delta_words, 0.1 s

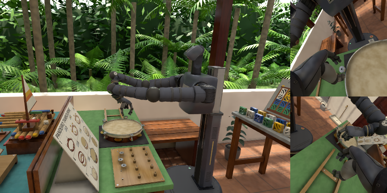R -202 453 1514, 0 100 0, 37 0 -93, 38, tips 15 20 124, 24 73 125, 6 73 125, -10 40 66, -22 39 59. L -118 492 1324, 0 100 0, -83 0 -56, 40, tips 15 -19 124, 24 -74 125, 6 -74 125, -10 -41 64, -22 -40 57. Base. Camera 581, 1 26 97, 100 -4 0

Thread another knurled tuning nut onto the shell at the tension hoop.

R near 1 tipaway 0 close 1t500500500i500499500m500500500r500500500l500500500 L right 3 up 8 near 39 ccw 11t500500500i500500500m500500500r500500501l501500502 B500500500
